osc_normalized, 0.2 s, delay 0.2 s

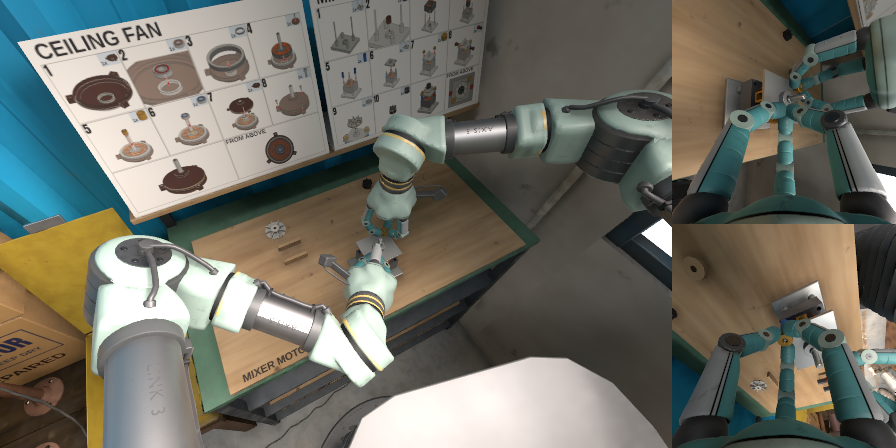R 530 -45 126, 0 0 -100, -75 67 0, 12, tips 0 -13 146, 15 -2 145, -10 11 145. L 461 1 138, 77 -40 -50, 44 -23 87, 0, tips 0 10 146, 8 -1 146, -6 -1 145. Base. Camera 186 146 683, 56 -13 -82, -23 -97 -1

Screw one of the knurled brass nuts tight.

[0.002, 0.002, 0.002, 0.005, 0.007, 0.424, 0.75, 0.000, -0.023, 0.009, 0.016, 0.010, 0.000, -0.021, 0.011, 0.001, 0.000, 0.000, 0.000, 0.000, 0.000, 0.000, 1.00, 0.000, 0.000, 0.000, 0.000, 0.000, 0.000, 0.000, 0.000, 0.000, 0.000, 0.000, 0.000]
